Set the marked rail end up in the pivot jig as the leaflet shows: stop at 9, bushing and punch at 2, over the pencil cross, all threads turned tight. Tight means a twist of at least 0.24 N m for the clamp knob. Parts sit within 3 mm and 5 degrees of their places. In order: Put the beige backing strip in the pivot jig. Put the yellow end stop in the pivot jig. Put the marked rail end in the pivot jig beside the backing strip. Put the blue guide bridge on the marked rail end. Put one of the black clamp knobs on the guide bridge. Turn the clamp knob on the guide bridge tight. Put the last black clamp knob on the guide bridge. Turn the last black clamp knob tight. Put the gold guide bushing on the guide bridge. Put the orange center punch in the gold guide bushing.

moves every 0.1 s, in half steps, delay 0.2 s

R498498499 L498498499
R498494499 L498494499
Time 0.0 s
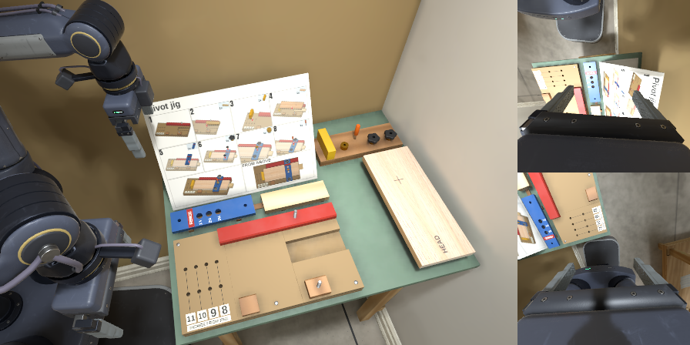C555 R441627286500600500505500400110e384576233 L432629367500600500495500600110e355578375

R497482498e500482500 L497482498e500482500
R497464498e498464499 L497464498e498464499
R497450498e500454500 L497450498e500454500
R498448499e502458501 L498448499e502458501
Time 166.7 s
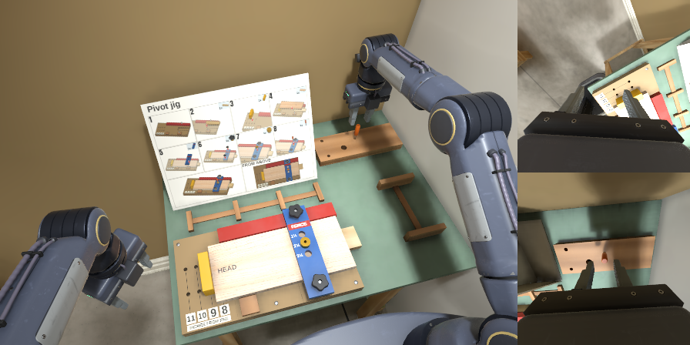C555 R562679418500600500597500524036e578602343 L431661298500600500538500592073e439574225

R504510498
R501512498497500498500
R503510499
R504510498498502499500
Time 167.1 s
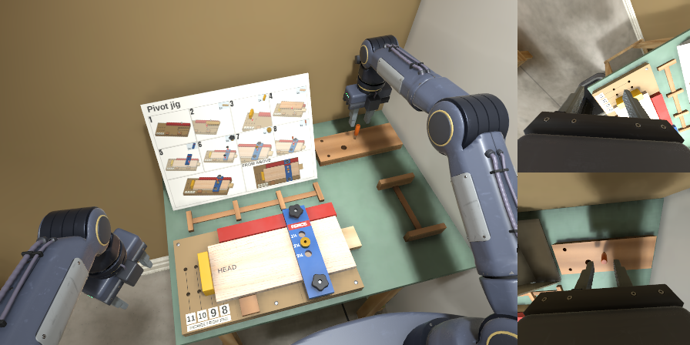C555 R563681418500600499597500524036e578604344 L431661298500600500538500592073e439574225

R504510498497502501500
R502510497
R501510498
R501510498
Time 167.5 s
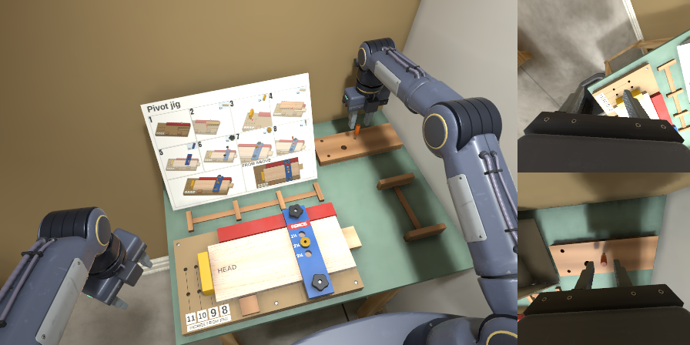C555 R563683418501600496597500523036e578607345 L431661298500600500538500592073e439574225

R501510498
R501510498
R501510498
R502512497
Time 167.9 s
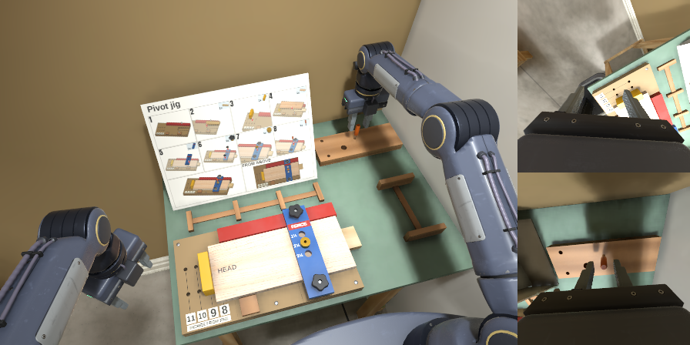C555 R563685418501600496597500523036e578608345 L431661298500600500538500592073e439574225

R502510497
R501510498
R503510499
R503510499
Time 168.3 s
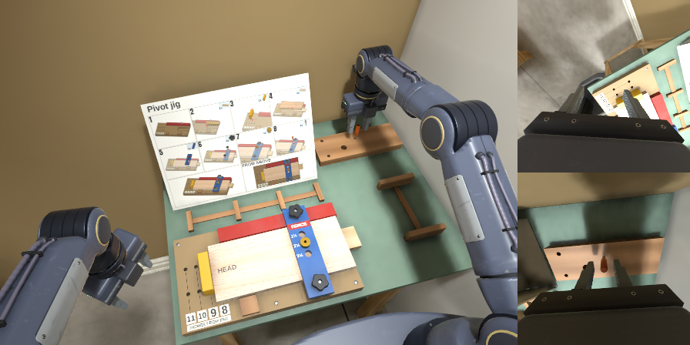C555 R563688418501600496597500523036e578609346 L431661298500600500538500592073e439574225

R502510497
R502510497
hold
hold
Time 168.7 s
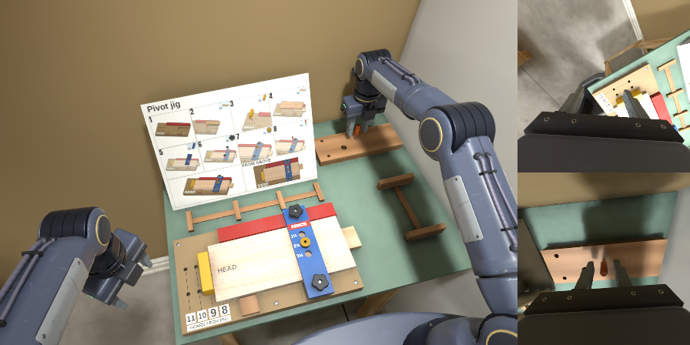C555 R563691418501600496597500523036e578610346 L431661298500600500538500592073e439574225

hold
R501498498500500500464
hold
hold
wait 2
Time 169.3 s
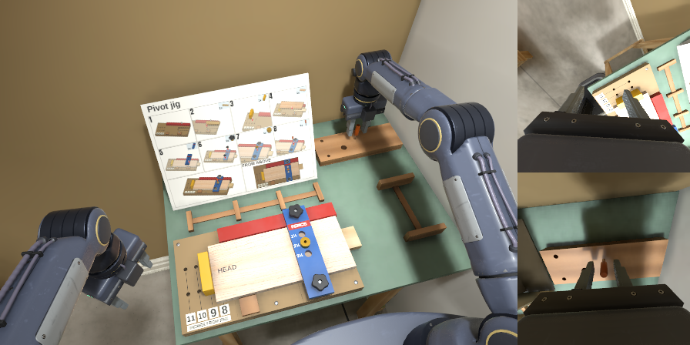C555 R563691418501600496597500523029e578611346 L431661298500600500538500592073e439574225

hold
R501484498
R501454498
R497430489
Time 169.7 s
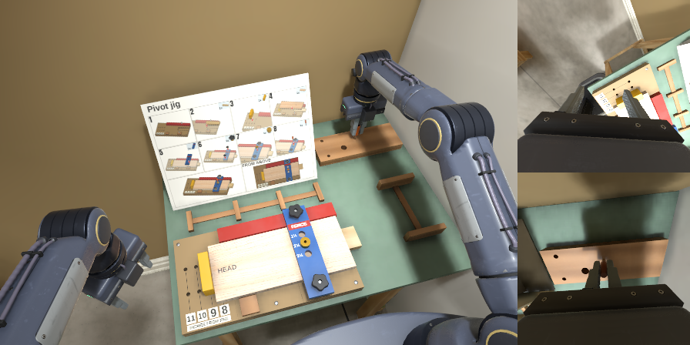C555 R563691418501600496597500523012e578611346 L431661298500600500538500592073e439574225

R491422473
R477436449
R463462422
R454484402
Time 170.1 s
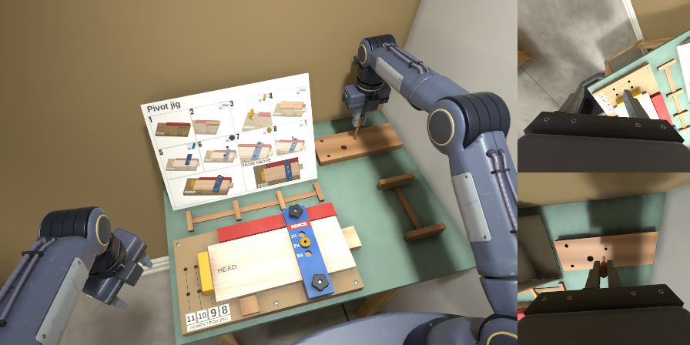C555 R562679416501600497597500523012e578602343 L431661298500600500538500592073e439574225

R454492399503500499500
R454494399
R454494399
R453494401e481452446
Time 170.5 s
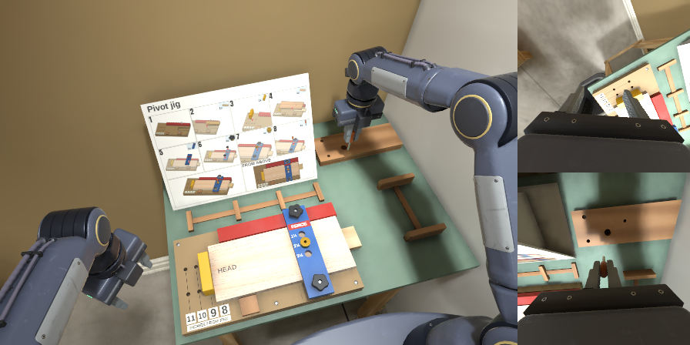C555 R551674395501600498597499523012e576583331 L431661298500600500538500592073e439574225

R452494398499498502500e482456445
R452494398
R454496399502500501500
R453496401
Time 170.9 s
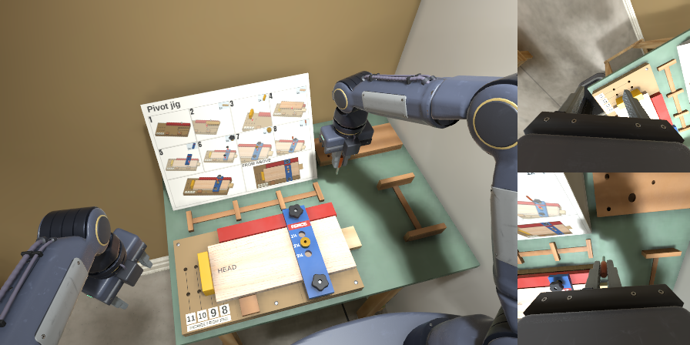C555 R540673373501600498597500524012e572572319 L431661298500600500538500592073e439574225

R453494401
R453494401
R454494399
R456494403502500501500
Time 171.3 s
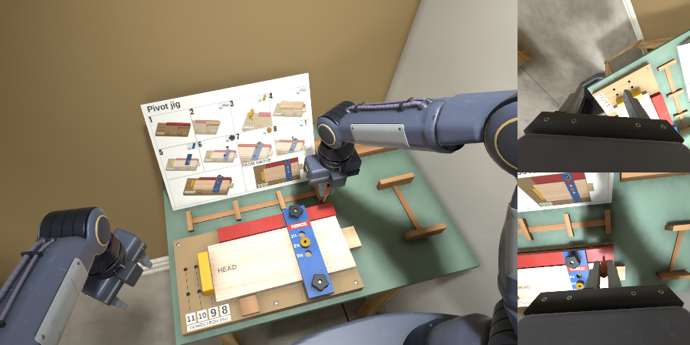C555 R529672352501600500597500523012e569565307 L431661298500600500538500592073e439574225

R458494411
R467496431
R480498453
R491498476
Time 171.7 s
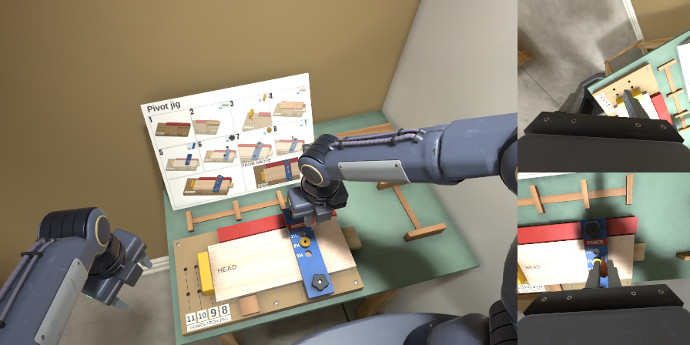C555 R520671333500600501597500523012e566561297 L431661298500600500538500592073e439574225

hold
R502498497
hold
hold
R503500499
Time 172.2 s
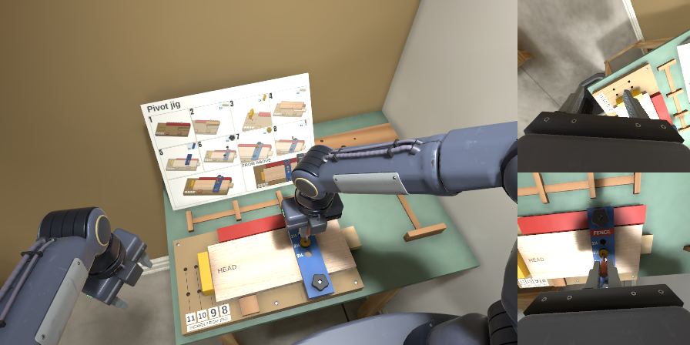C555 R517671328500600500597500523012e565560294 L431661298500600500538500592073e439574225

R502502501502500501500
R502504501503500502500
R501508498
R501510498
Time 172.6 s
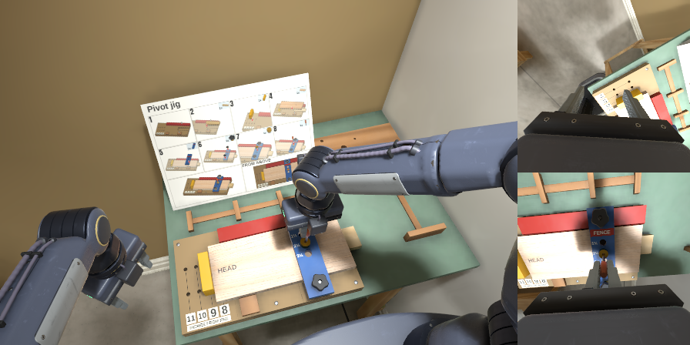C555 R517672329500600501597500523012e565560294 L431661298500600500538500592073e439574225

R504510498
R503510499
R503510499
R503510499
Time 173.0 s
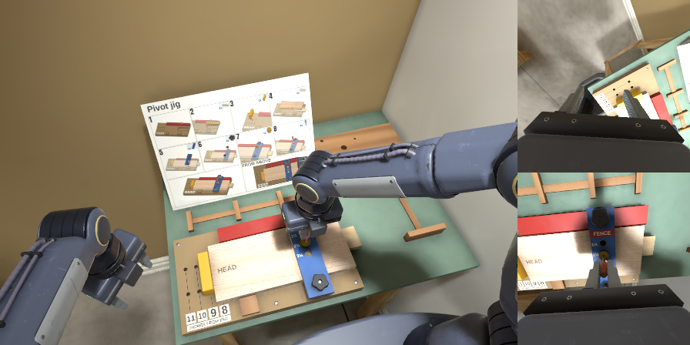C555 R517674328500600502597500523012e564561294 L431661298500600500538500592073e439574225

R504510498
R502510497
R502510497
R501510498
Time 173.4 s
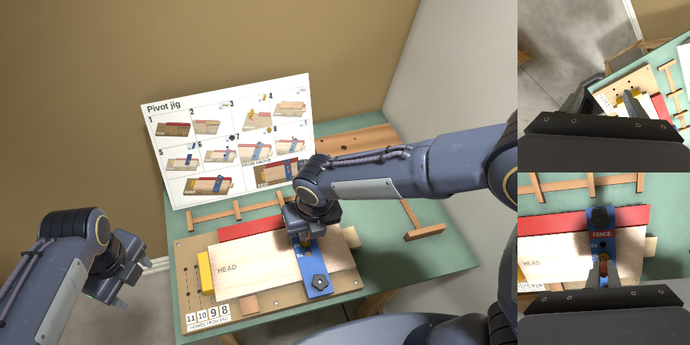C555 R517676329499600502597500523012e563562295 L431661298500600500538500592073e439574225

R503510499
R503510499
R504508498
hold
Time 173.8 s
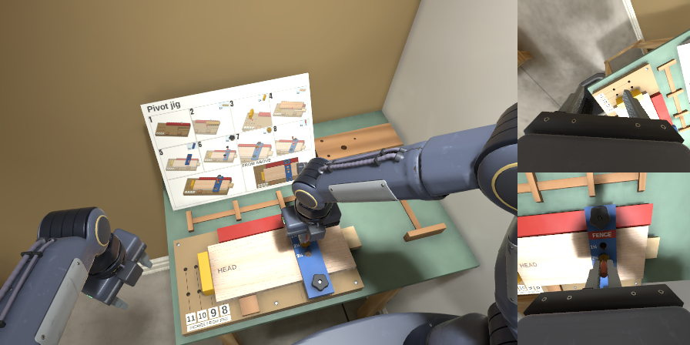C555 R517679329500600502597500523012e561563296 L431661298500600500538500592073e439574225

hold
R502500497498500499520
hold
hold
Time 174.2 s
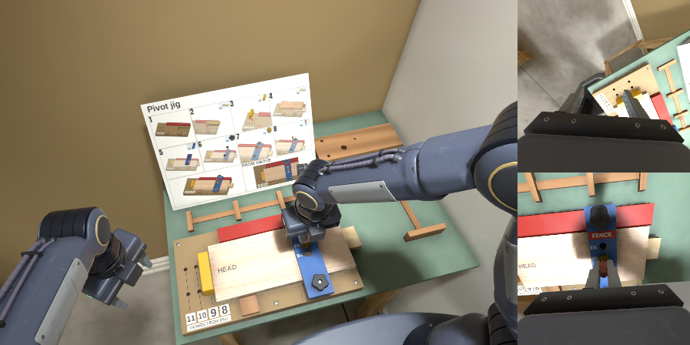C555 R517680329499600502597500523012e561563296 L431661298500600500538500592073e439574225

hold
hold
hold
R502498501
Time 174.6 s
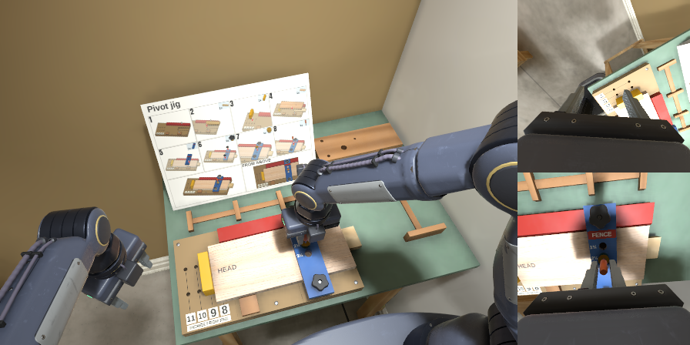C555 R517680328500600501597500523029e560563296 L431661298500600500538500592073e439574225

R502480501
R503456499
R507440497
R513434498
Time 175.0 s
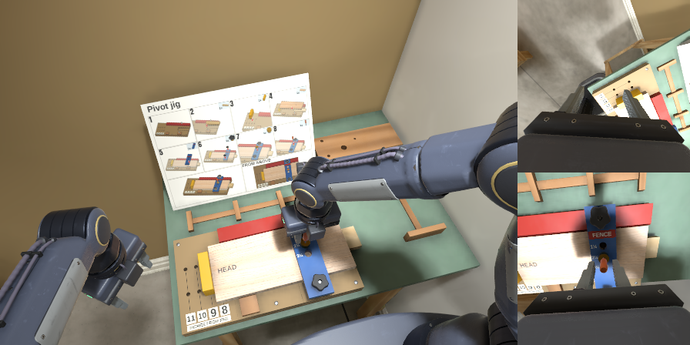C555 R517677329500600501597500523032e561563296 L431661298500600500538500592073e439574225

R532438498
R554444500
R573452500
R583456499
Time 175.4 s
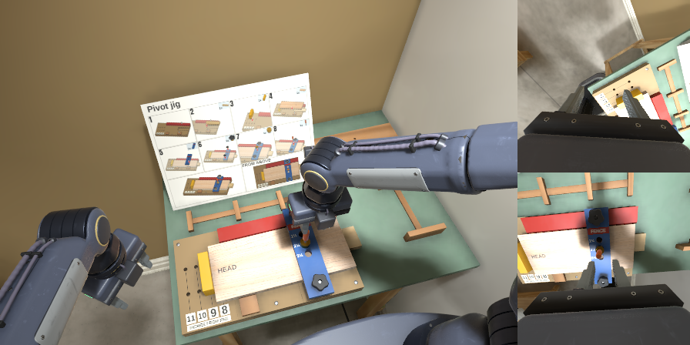C555 R522664328500600501597500523032e570558292 L431661298500600500538500592073e439574225

R585460498
R583462499500500500500
R568468499
R548478499
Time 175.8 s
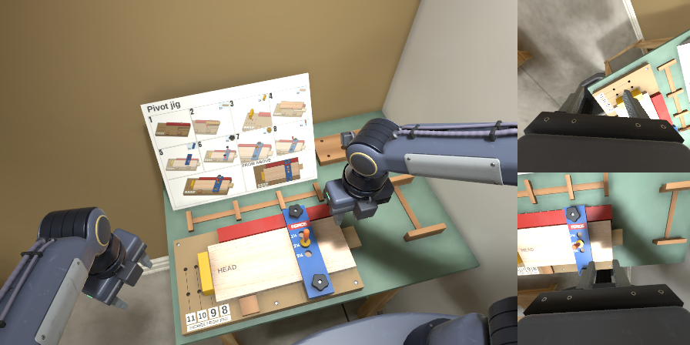C555 R539655328499600501597500524032e588554287 L431661298500600500538500592073e439574225

R529488499
hold
hold
hold
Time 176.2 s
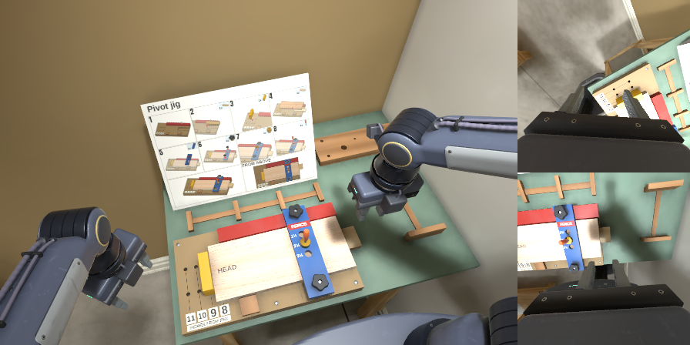C555 R547651328499600501597501524032e599553283 L431661298500600500538500592073e439574225

hold
hold
hold
hold
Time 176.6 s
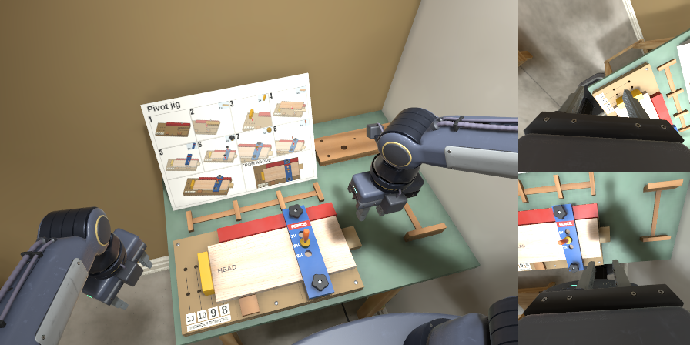C555 R547651328499600501597500524032e599553283 L431661298500600500538500592073e439574225

hold
hold
hold
hold
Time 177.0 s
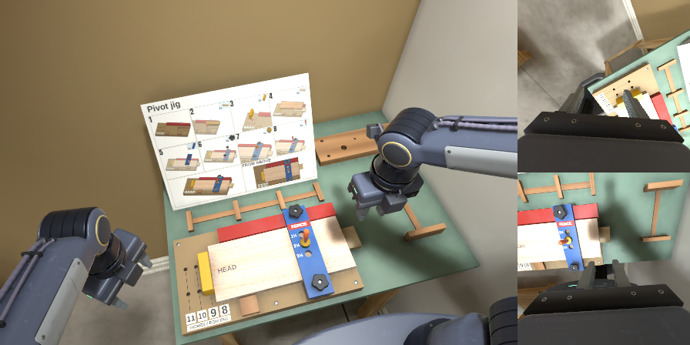C555 R547651328499600501597500524032e598553283 L431661298500600500538500592073e439574225

done
